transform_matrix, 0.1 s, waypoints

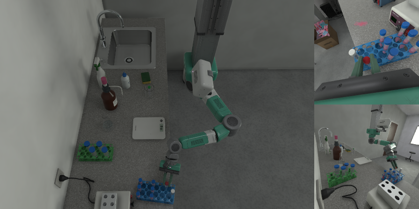R 596 -209 1007, 73 -18 -66, -25 -97 -1, 20. Base. Camera 974 -267 2329, -57 1 -82, 1 100 0
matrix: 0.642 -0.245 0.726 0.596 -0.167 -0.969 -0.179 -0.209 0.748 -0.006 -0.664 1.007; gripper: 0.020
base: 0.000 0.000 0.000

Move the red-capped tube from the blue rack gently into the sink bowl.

matrix: 0.648 -0.253 0.719 0.596 -0.168 -0.968 -0.189 -0.210 0.743 0.002 -0.669 1.007; gripper: 0.014
